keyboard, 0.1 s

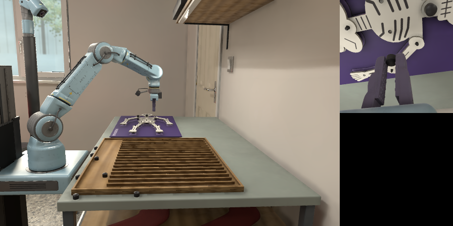R -85 234 1432, 0 100 -1, -8 1 100, 13. Base. Camera 1173, 0 18 98, 100 -2 0

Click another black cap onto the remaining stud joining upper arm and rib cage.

> d2 f5 w10 x13
